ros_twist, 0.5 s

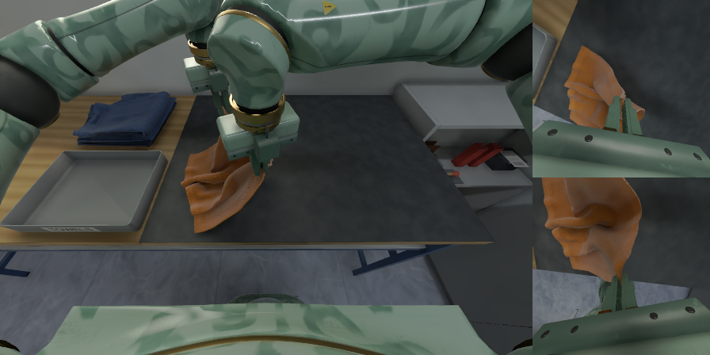R 376 12 196, 5 1 -100, 36 -93 1, 4. L 560 106 197, 5 -1 -100, 36 -93 3, 6. Base. Head 0 55. Camera 159 0 473, 57 0 -82, 0 -100 0

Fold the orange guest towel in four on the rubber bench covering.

right_twist: {linear: {x: 0.049, y: -0.096, z: 0.130}, angular: {x: -0.10, y: -0.14, z: 0.63}}
right_gripper: {position: 0.002}
left_twist: {linear: {x: -0.040, y: 0.044, z: 0.131}, angular: {x: -0.08, y: -0.14, z: 0.63}}
left_gripper: {position: 0.007}
cmd_vel: {linear: {x: 0.000, y: 0.000}, angular: {z: 0.000}}
head: {pan: 0.00, tilt: 0.00}
